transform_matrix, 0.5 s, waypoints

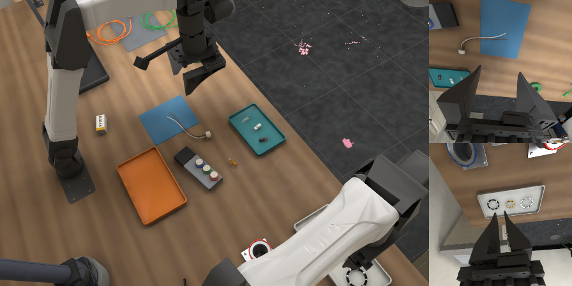R 443 -243 107, 9 0 -100, -5 100 -1, 16. L 398 295 107, -7 1 -100, 6 100 0, 75. Camera 225 -341 796, 18 52 -83, 86 -49 -12
right matrix: -0.995 -0.054 0.090 0.443 -0.054 0.999 -0.003 -0.243 -0.090 -0.008 -0.996 0.107; gripper: 0.016
left matrix: -0.996 0.059 -0.069 0.398 0.059 0.998 0.009 0.295 0.070 0.004 -0.998 0.107; gripper: 0.075

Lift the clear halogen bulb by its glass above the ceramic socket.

right matrix: -0.899 -0.156 0.409 0.516 -0.137 0.988 0.076 -0.064 -0.416 0.012 -0.909 0.086
